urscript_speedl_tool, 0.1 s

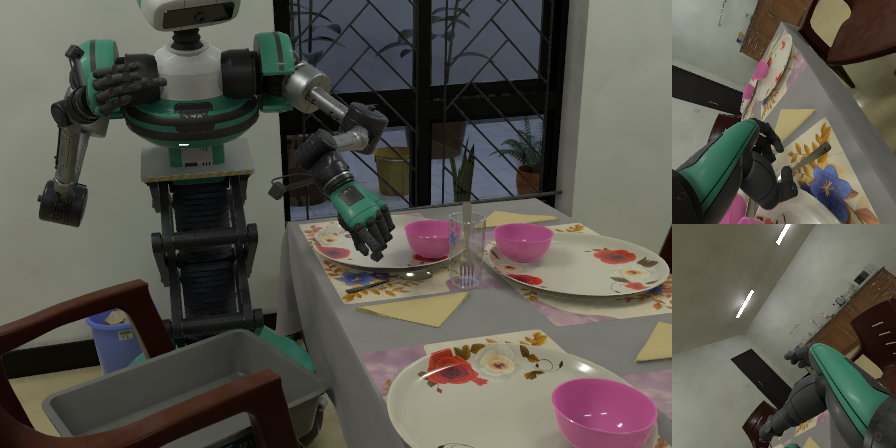R -329 136 1239, 99 -13 -9, -12 -29 -95, 96, tips 15 -12 123, 21 106 124, 4 106 125, -13 107 122, -28 104 102. L 53 457 1171, 36 93 7, -39 8 92, 12, tips 17 -28 107, 18 -66 108, 6 -43 74, -10 -40 66, -22 -40 59. Camera 1249, -1 32 95, 100 3 0

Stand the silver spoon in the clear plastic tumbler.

speedl(in_tool([0.000, 0.000, 0.000, 0.00, 0.00, 0.00]), a=5) # right
rq_move(0) # right
set_thumb([0.000, 0.000, 0.000]) # right
set_index([0.000, 0.000, 0.000]) # right
set_middle([0.000, 0.000, 0.000]) # right
set_ring([0.000, 0.000, 0.000]) # right
set_little([0.000, 0.000, 0.000]) # right
speedl(in_tool([0.071, 0.012, 0.031, -0.07, -0.38, 0.29]), a=5) # left
rq_move(222) # left
set_thumb([0.000, 0.000, 0.000]) # left
set_index([0.000, 0.000, 0.000]) # left
set_middle([0.000, 0.000, 0.000]) # left
set_ring([0.000, 0.000, 0.000]) # left
set_little([0.000, 0.000, 0.000]) # left
